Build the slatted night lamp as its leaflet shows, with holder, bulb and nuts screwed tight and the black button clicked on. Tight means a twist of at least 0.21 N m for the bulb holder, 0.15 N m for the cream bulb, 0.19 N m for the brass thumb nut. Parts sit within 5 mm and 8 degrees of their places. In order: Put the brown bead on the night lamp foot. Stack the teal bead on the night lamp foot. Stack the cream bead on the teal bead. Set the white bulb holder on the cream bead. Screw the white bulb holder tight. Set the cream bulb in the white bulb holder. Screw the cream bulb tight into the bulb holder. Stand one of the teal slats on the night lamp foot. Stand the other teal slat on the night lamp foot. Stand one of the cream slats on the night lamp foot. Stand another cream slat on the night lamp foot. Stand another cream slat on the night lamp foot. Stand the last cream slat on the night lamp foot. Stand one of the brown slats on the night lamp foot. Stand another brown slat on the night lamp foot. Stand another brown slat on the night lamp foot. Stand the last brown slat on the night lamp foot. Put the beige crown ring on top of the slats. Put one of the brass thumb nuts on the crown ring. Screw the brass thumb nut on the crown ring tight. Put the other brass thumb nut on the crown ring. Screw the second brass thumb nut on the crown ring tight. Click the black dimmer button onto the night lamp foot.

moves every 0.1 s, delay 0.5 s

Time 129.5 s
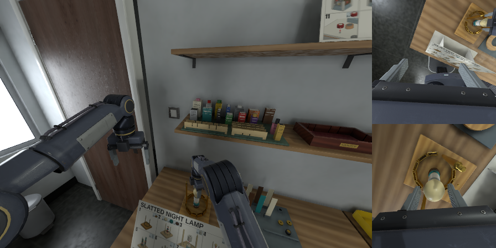C524 R516669382501600500523500403057e523569316 L446584349500600500600500505110e428544275

R528484524500510500500
R536492528500512501500
R542499529500512501500
R545505528500512500500
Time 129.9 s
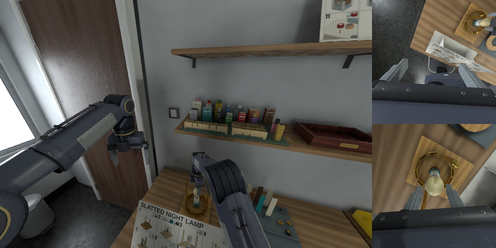C524 R517659384500600501520501402029e525565313 L446584349500600500600500505110e428544275

R545509527500511500500
R545509523500511500500
R545506515500512500500
R548501505500512500500
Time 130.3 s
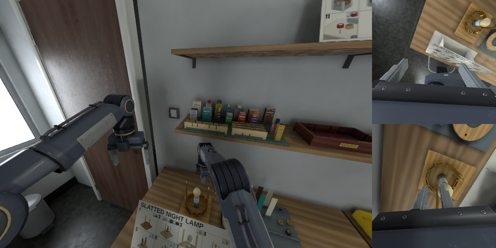C524 R529655393500600500506500400024e532571320 L446584349500600500600500505110e428544275

R547496493501511500500
R543493485501510500500
R534493482500508500500
R526497485500506500500
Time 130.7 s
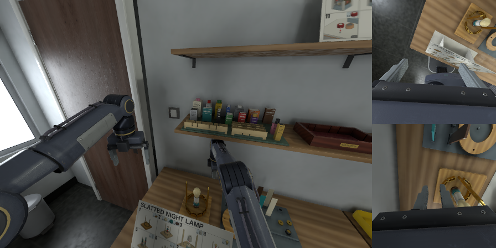C524 R548658404500600499489499401024e541582329 L446584349500600500600500505110e428544275

R515504490500504500500
R508507493
hold
hold
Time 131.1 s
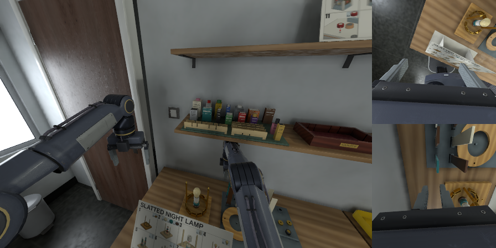C524 R566657401500600500474500403024e549578327 L446584349500600500600500505110e428544275

hold
hold
hold
hold
